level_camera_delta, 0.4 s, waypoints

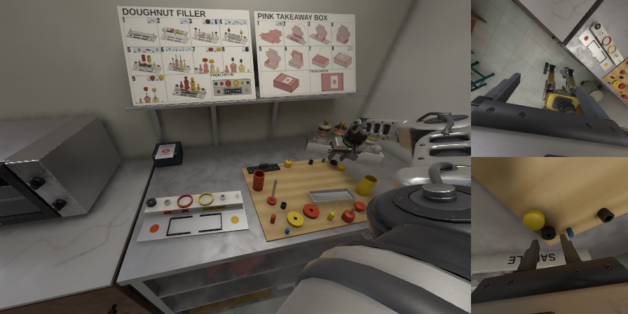R 473 437 595, 5 93 37, -99 0 14, 41. L -335 17 21, 0 100 0, 79 0 61, 110. Base. Head -38 36. Camera 485, 0 59 81, 100 0 0

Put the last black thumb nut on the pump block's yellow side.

R499523499 L500500500 B500500500 E500500
